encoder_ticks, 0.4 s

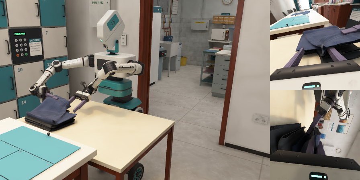R joints 83 42 -120 57 17 78 149, 539 -143 118, -3 100 -9, 0 9 100, 8. L joints 100 -2 -127 110 -152 88 132, 526 -21 75, 90 -2 -43, -2 -100 1, 100. Torso joints 305. Base. Camera 1634 1294 725, -79 -54 -29, -57 82 3
2995,2527,688,2700,2238,2940,3744,8,3190,2020,606,3304,324,3048,3554,100,305,0,0,2048

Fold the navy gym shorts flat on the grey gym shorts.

2978,2526,690,2696,2237,2941,3731,7,3184,2022,593,3314,309,3060,3564,100,305,0,0,2048
